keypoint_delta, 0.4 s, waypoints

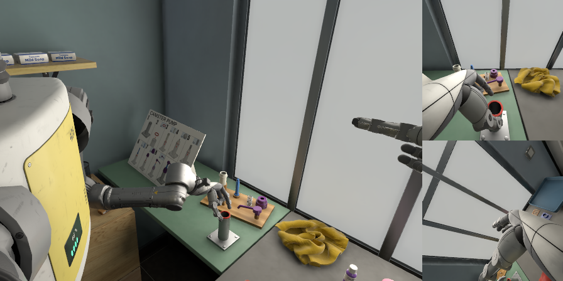R 281 146 377, -29 9 95, 89 41 23, 104, tips 9 -10 133, 25 112 135, 7 113 135, -11 113 131. L 74 620 761, 48 84 -24, -44 0 -90, 35, tips 13 -15 134, 16 -86 135, 7 -47 79, -11 -44 70. Base. Camera 1598, 2 41 91, 100 -4 0

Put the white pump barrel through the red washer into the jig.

R500500500500500500500500500i500500500r500500500 L487462549524498526500498522t501496500i500505500m500500500r500500501 B500500500
